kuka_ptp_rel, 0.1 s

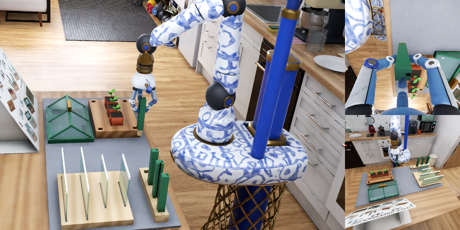R joints -17 -4 -32 132 -2 52 14, 338 -78 1049, 0 1 -100, 88 -47 -1, 10, tips 0 -19 146, 16 10 146, -1 1 144. Torso joints 576. Base. Camera 709 1489 1873, -27 -85 -46, -96 24 12

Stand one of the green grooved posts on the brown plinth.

PTP_REL {A1 2.01, A2 1.58, A3 -2.16, A4 -1.18, A5 1.03, A6 -0.09, A7 -5.12}
GRIP(0.0)
